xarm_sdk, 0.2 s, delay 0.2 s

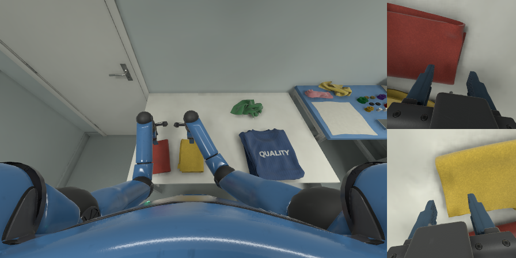R 509 11 891, 4 0 -100, -100 0 -4, 56. L 502 246 892, 4 1 -100, 99 17 4, 59. Base. Head 0 57. Camera 100 0 1632, 54 0 -84, 0 -100 0
right.set_servo_cartesian([508.8, 11.2, 891.4, -177.8, -0.3, -90.0])
right.set_gripper_position(504)
left.set_servo_cartesian([501.6, 246.1, 891.8, 177.7, -0.1, 99.6])
left.set_gripper_position(530)
base.move(0.0, 0.0, 0.0)
head.move(0.0, 57.3)

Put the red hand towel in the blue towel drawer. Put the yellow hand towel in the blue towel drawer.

right.set_servo_cartesian([509.3, 12.7, 858.5, -186.2, -0.3, -89.6])
left.set_servo_cartesian([503.9, 246.7, 859.4, 186.2, 0.1, 100.3])
left.set_gripper_position(506)
base.move(-0.1, -0.2, 0.0)
head.move(0.1, 57.3)
